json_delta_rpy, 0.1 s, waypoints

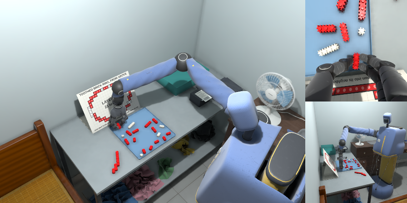R 882 -26 823, 1 3 -100, 40 92 3, 15, tips 0 -19 177, 15 18 179, -15 18 179. Base. Camera -61 921 2320, 41 -59 -69, -80 -60 3

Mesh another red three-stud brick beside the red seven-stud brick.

{"arm": {"position": {"x": 1.0, "y": -0.6, "z": 13.3}, "grip": 0.00, "thumb": {"thumb_x": 0.0, "thumb_y": 4.3, "thumb_z": -1.3}, "index": {"index_x": 0.0, "index_y": -3.5, "index_z": -1.0}, "middle": {"middle_x": 0.0, "middle_y": -3.6, "middle_z": -1.0}}}
